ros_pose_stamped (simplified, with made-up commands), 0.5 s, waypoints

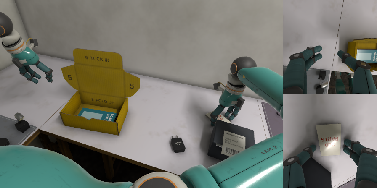R 556 -438 18, 1 -1 -100, 65 -76 1, 72, tips 0 -45 145, 12 44 147, -12 44 147. L 498 270 137, 28 -8 -96, -2 -100 8, 40, tips 0 29 145, 12 -28 147, -12 -28 146. Base. Camera -5 -217 537, 77 15 -62, 20 -98 2
right_pose: {position: {x: 0.5562, y: -0.4381, z: 0.0182}, orientation: {x: 0.939, y: 0.345, z: 0.002, w: 0.004}}
right_gripper: {position: 0.0717}
right_thumb: {thumb_x: 0.0000, thumb_y: -0.0448, thumb_z: 0.1454}
right_index: {index_x: 0.0115, index_y: 0.0440, index_z: 0.1467}
right_middle: {middle_x: -0.0115, middle_y: 0.0439, middle_z: 0.1466}
left_pose: {position: {x: 0.4980, y: 0.2703, z: 0.1374}, orientation: {x: 0.989, y: -0.005, z: 0.141, w: 0.042}}
left_gripper: {position: 0.0400}
left_thumb: {thumb_x: 0.0000, thumb_y: 0.0290, thumb_z: 0.1453}
left_index: {index_x: 0.0115, index_y: -0.0281, index_z: 0.1467}
left_middle: {middle_x: -0.0115, middle_y: -0.0280, middle_z: 0.1464}
base: {forward: 0.0000, left: 0.0000, turn_left: 0.000}

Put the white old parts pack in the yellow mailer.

right_pose: {position: {x: 0.5567, y: -0.4369, z: 0.0108}, orientation: {x: 0.939, y: 0.345, z: 0.002, w: 0.003}}
right_gripper: {position: 0.0572}
right_thumb: {thumb_x: 0.0000, thumb_y: -0.0339, thumb_z: 0.1451}
right_index: {index_x: 0.0115, index_y: 0.0327, index_z: 0.1464}
right_middle: {middle_x: -0.0115, middle_y: 0.0325, middle_z: 0.1463}
left_pose: {position: {x: 0.4980, y: 0.2704, z: 0.1375}, orientation: {x: 0.988, y: -0.004, z: 0.146, w: 0.043}}
left_thumb: {thumb_x: 0.0000, thumb_y: 0.0294, thumb_z: 0.1455}
left_index: {index_x: 0.0115, index_y: -0.0290, index_z: 0.1467}
left_middle: {middle_x: -0.0115, middle_y: -0.0281, middle_z: 0.1464}
base: {forward: -0.0002, left: 0.0002, turn_left: 0.000}
